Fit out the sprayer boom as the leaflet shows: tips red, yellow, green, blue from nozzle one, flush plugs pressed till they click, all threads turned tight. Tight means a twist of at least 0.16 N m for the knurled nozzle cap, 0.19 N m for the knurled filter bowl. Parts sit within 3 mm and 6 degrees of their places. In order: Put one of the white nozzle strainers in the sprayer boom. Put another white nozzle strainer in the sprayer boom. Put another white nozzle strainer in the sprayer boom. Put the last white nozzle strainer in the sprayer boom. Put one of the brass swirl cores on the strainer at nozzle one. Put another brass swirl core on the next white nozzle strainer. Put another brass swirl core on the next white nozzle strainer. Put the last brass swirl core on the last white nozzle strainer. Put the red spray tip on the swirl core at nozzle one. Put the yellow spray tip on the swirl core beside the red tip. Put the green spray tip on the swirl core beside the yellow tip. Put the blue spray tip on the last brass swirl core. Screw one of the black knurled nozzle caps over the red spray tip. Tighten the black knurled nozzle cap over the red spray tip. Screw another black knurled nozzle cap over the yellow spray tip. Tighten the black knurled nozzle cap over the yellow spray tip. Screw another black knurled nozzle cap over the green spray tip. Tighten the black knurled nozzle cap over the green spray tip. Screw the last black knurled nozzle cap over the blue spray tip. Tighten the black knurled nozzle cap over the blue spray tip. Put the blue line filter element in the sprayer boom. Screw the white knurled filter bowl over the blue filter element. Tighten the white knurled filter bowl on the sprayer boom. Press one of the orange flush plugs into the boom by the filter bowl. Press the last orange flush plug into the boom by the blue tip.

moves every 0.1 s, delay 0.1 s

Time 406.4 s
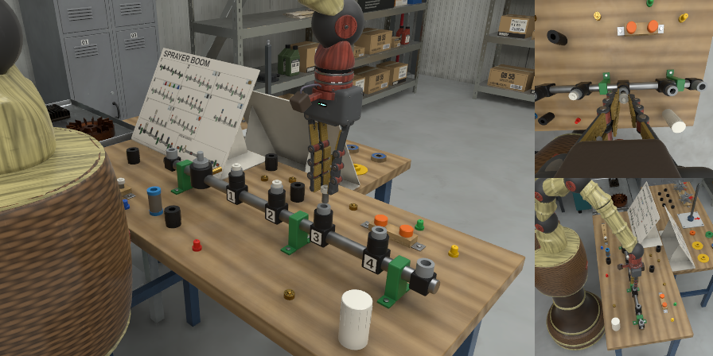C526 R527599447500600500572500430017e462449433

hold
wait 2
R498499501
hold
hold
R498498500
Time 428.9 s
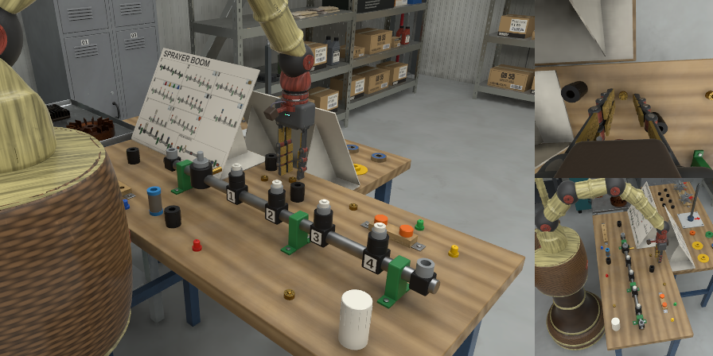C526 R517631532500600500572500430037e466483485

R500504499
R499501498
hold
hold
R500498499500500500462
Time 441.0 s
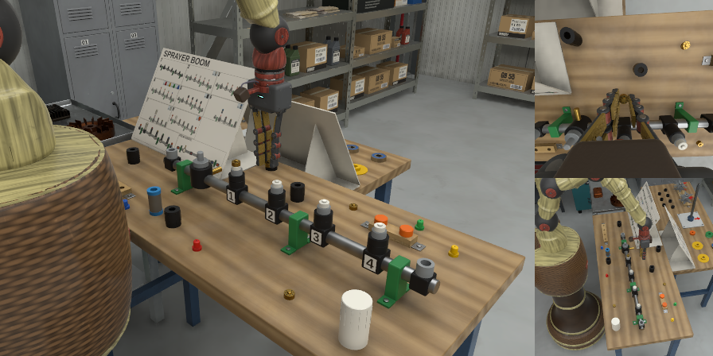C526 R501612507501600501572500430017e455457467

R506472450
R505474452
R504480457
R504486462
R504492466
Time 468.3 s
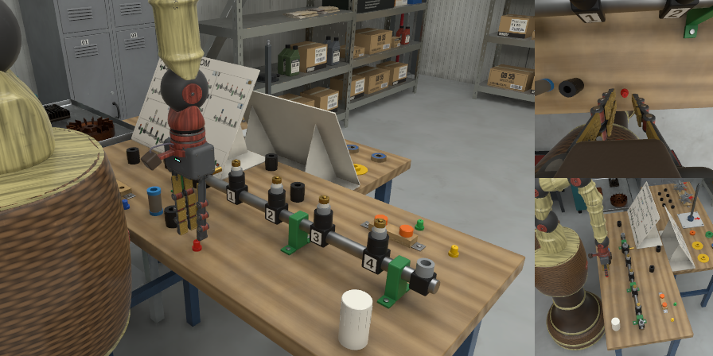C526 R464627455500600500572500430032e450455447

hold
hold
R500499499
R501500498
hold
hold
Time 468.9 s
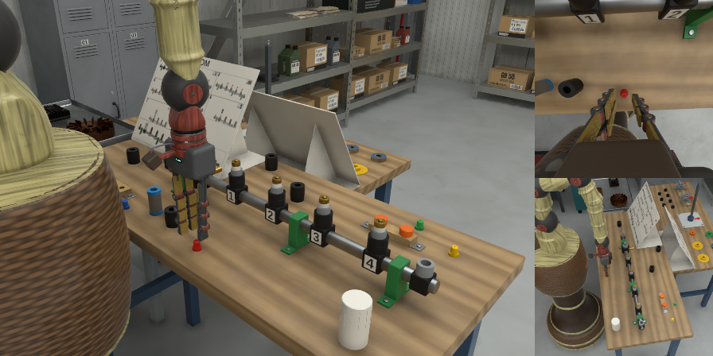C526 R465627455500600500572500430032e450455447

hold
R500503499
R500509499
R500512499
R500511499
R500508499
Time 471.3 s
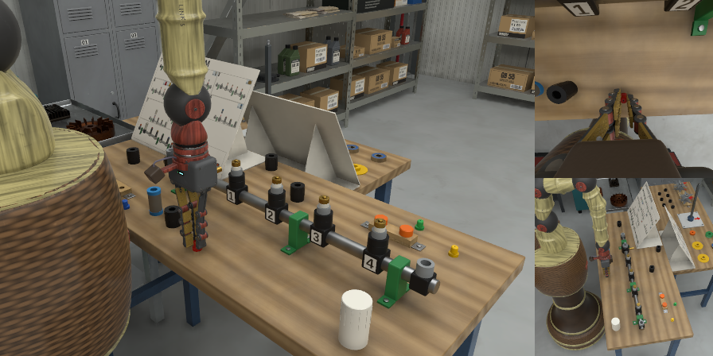C526 R465633455500600500572500430011e455461449

R504473507
R507467514
R511463521
R513462525
R515459529
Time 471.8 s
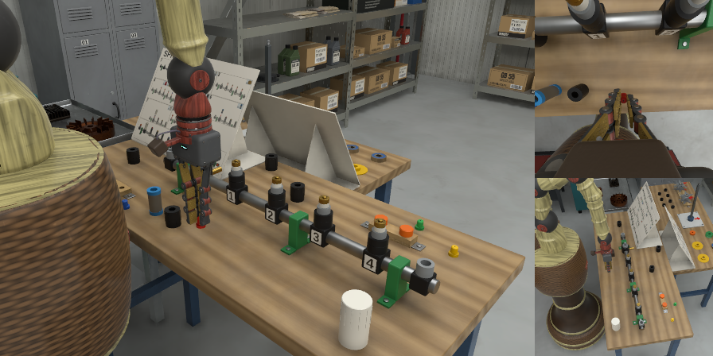C526 R468620460501600500572499430011e446450447

R517456532
R518457532
R517461531
R515471528
R514480526
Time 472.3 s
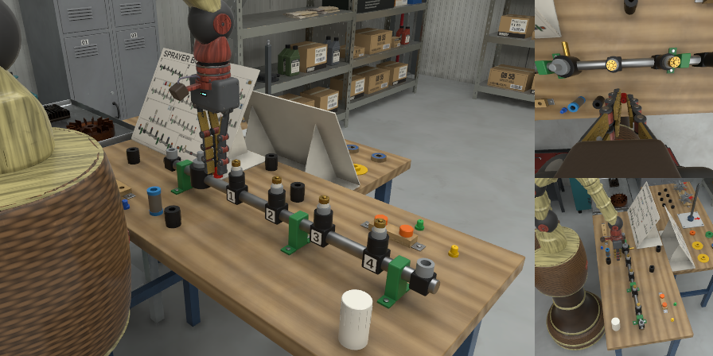C526 R475602474501600500572499430011e435439446

R513488524
R513492524
R510499518
R507505511
R503508505
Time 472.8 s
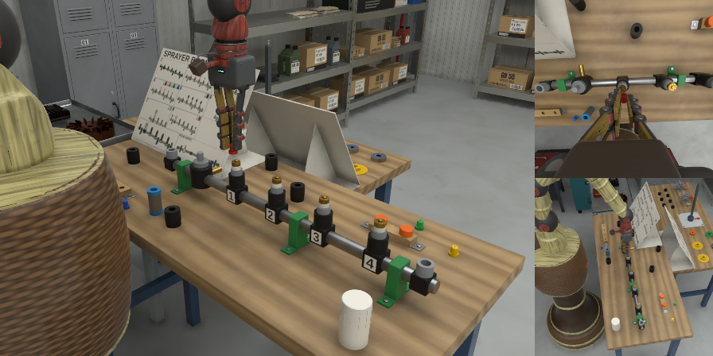C526 R483594488500600499572500430011e436440451

R501506501
hold
Re496510497
hold
R499499499
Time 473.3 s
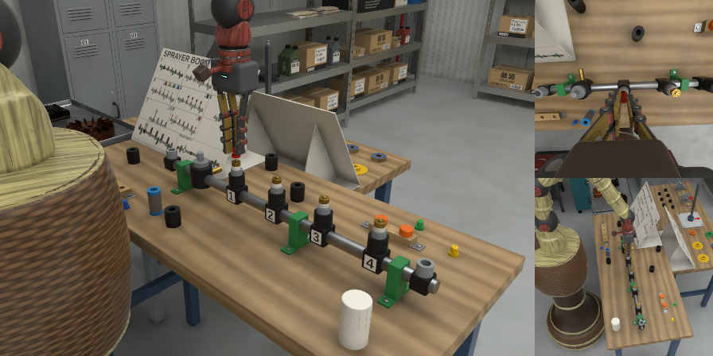C526 R484597490500600500572500430011e438442452

hold
hold
hold
hold
hold
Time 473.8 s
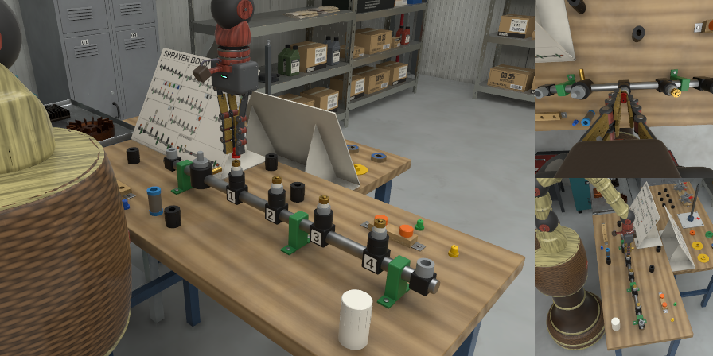C526 R484597490500600500572500430011e437443452

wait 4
R500500498
R499501498
R499502498
R499503499
R500503499
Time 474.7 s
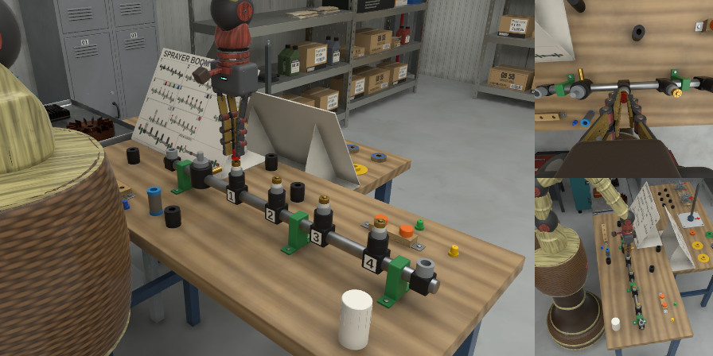C526 R483599489500600500572500430011e438443452

R500502499
R500501499
R499501498
Re500507500
hold
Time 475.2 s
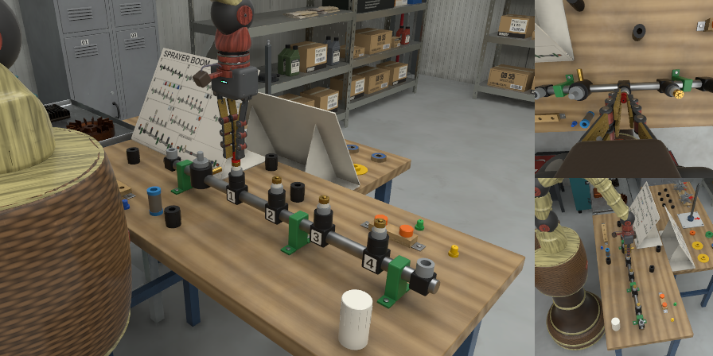C526 R483600490500600500572500430011e439444453

hold
R500500499
R500500499500500500518
hold
hold
hold
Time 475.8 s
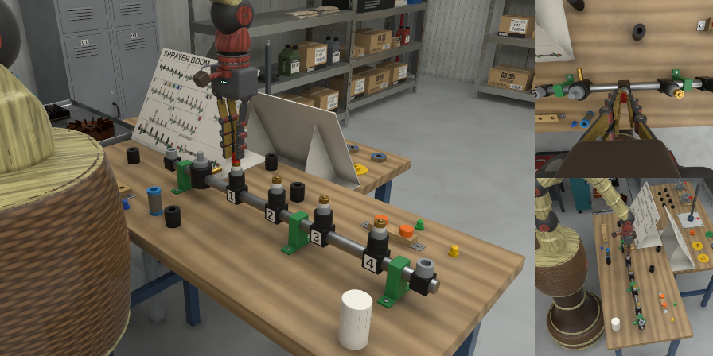C526 R483600489500600500572500430014e438444453

hold
hold
hold
hold
R500491499
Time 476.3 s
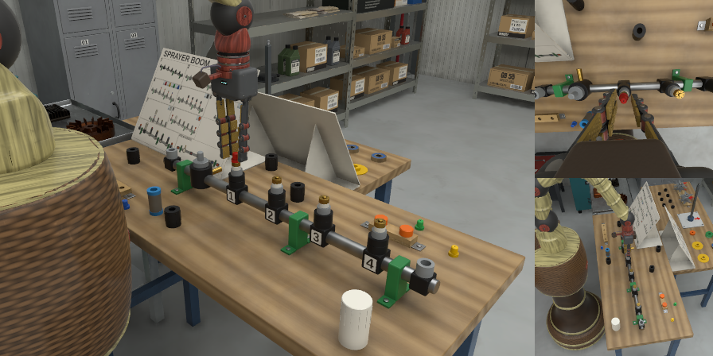C526 R483600489500600500572500430029e438444453

R501484499500500500504
R504479497
R508481495
R514486493
R521492491
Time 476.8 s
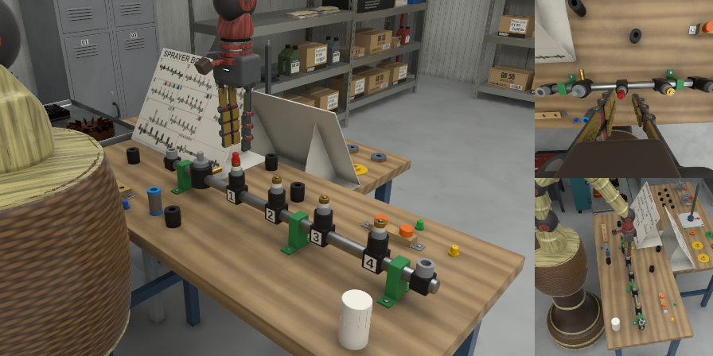C526 R486593489500600500572500431033e436441450

R530497488
R538500485
R545505483
R549509481
R551513480
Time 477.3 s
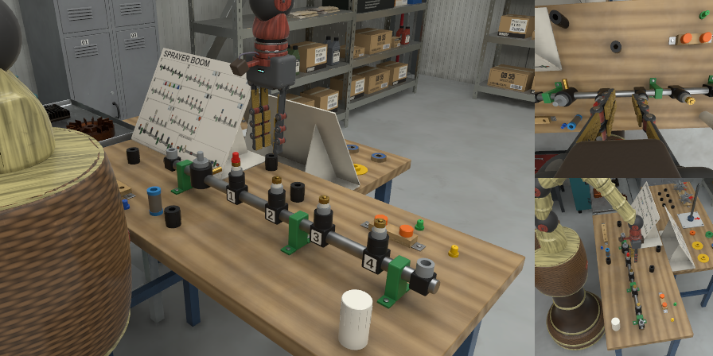C526 R504594482499600500572500430033e444444448

R552514480
R551516480
R551516480
R551517481
R550517481500500499500
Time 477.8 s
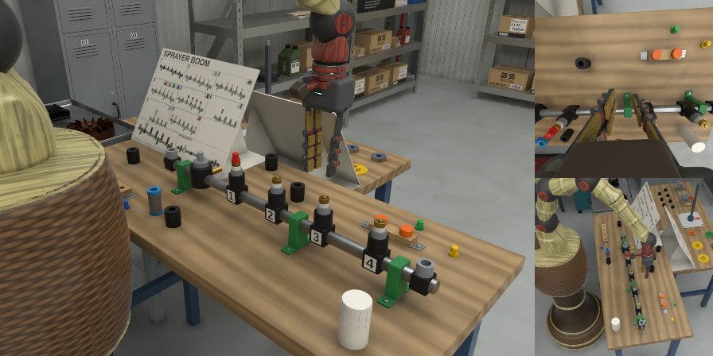C526 R531602473499600500572501430033e463455446

R550517481
R550516481
R550517481
R550516482
R550517482
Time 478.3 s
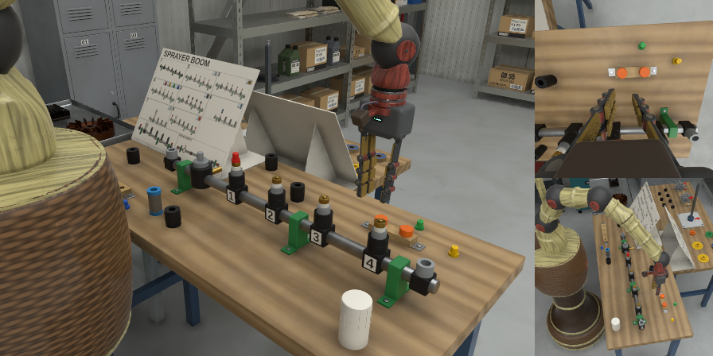C526 R557611463499600500572501430033e480470443

R550516482
R550517482
R548516482
R542515485
R536512487
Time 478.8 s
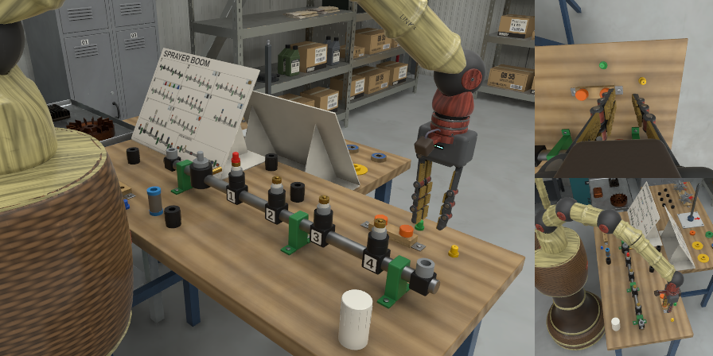C526 R580619454499600500572501430033e496491438

R526510492
R516509495
R507507498
R501505499
R499502500
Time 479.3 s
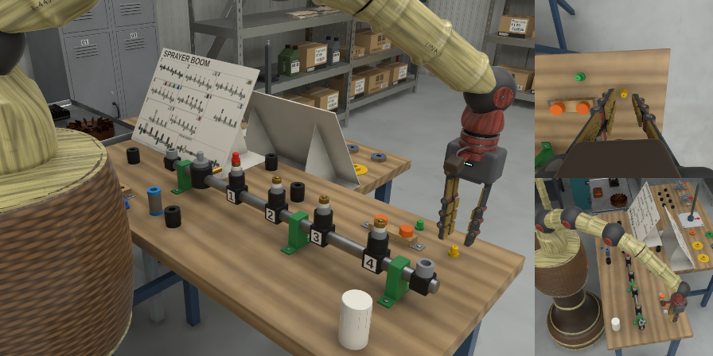C526 R593626450499600500572501430033e502506436

R498500501
hold
hold
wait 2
R498497500
R497497501
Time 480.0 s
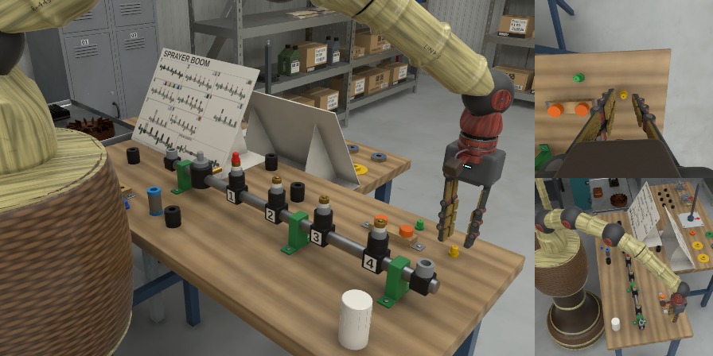C526 R593627450500600500572500430033e502506436

R497497501
hold
hold
R498503500
R498508500
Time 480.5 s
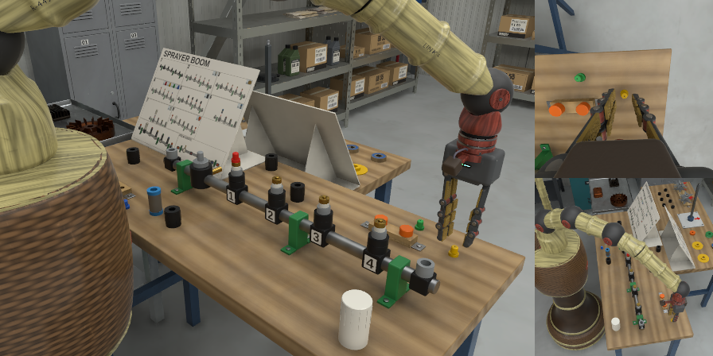C526 R593627450500600500572500430033e502506436

R497511500
R498509501
R499506501
R498503500
R498500500
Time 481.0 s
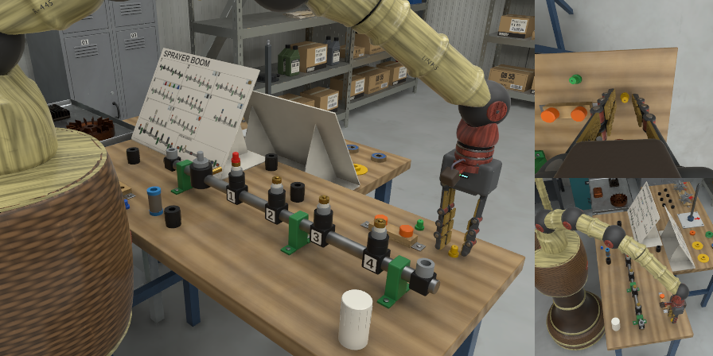C526 R593632450500600500572500430033e503509436

hold
R498498500
R498498500500500500467
hold
hold
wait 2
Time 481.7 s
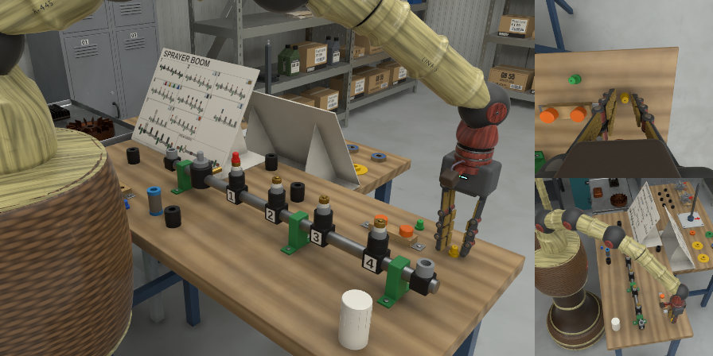C526 R593632450500600500572500430026e503510436

hold
hold
hold
hold
hold
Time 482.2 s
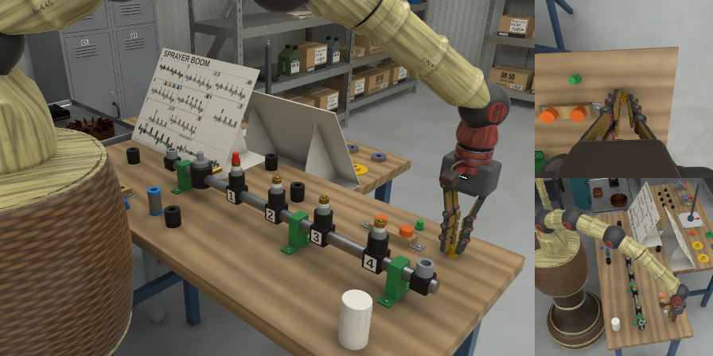C526 R593632450500600500572500430011e503510436

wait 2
R498491500
R496484500
R490477502
R481476504
R474476506
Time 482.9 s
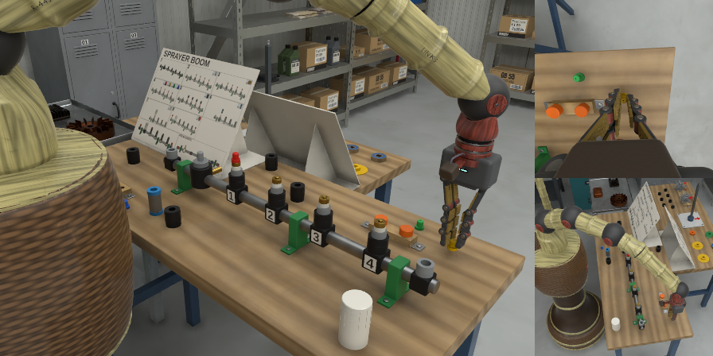C526 R591628451500600500572500430011e501505436

R468479507
R460480508
R454479509
R450476510
R448476510
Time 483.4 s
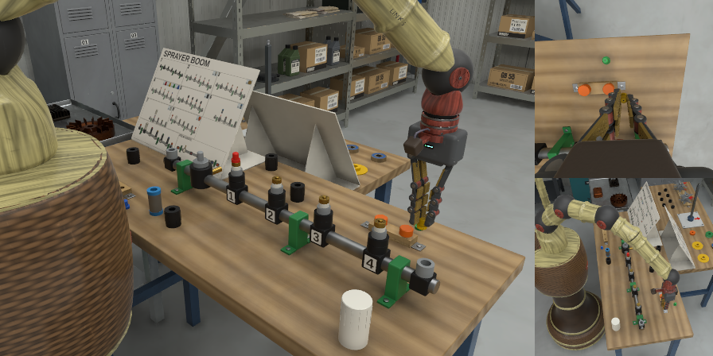C526 R574618454501600500572499431011e492484438

R448477511
R448478511
R449478511
R449477511
R448477511
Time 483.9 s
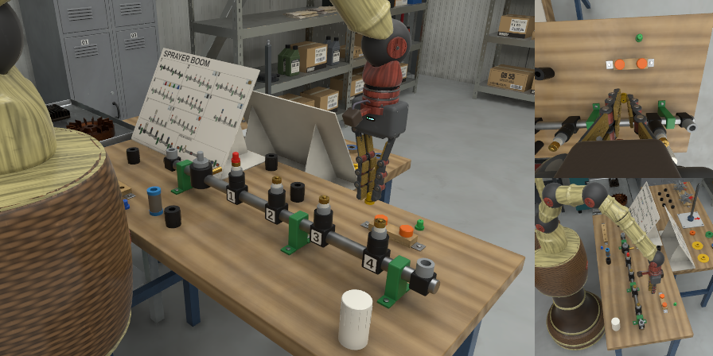C526 R548607460501600500572499431011e475464440

R448477511
R449478510
R452479510
R458483509
R464487507
